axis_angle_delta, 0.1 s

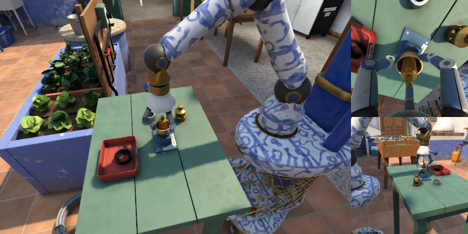R 517 -31 894, 0 1 -100, -99 10 0, 50, tips 0 -33 146, 28 16 146, -28 16 146. Base. Camera 572 439 1359, -16 -73 -67, -97 23 -2

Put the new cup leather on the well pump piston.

position: 0.0 0.0 0.0; rotation: 0.02 -0.99 -0.13 0.1; gripper: 4.7; thumb: 0.0 -0.1 0.0; index: 0.0 0.0 0.0; middle: 0.0 0.0 0.0
base: 0.0 0.0 0.0
